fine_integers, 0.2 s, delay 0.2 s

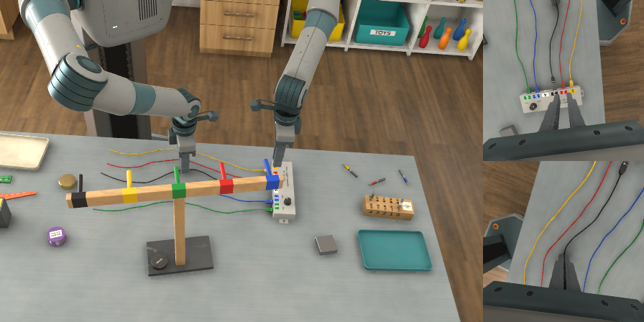R 481 -40 815, 0 0 -100, 92 -39 0, 2. L 652 173 897, 0 0 -100, -81 58 0, 18. Camera 1377 -565 2022, -51 43 -75, 57 82 8
48074,-3954,81550,26196,17293,6,184,65206,17258,89657,14305,-27934,17,1773

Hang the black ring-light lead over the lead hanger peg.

48072,-3961,90086,26203,17286,28,0,65196,17260,89664,14305,-27936,11,1773
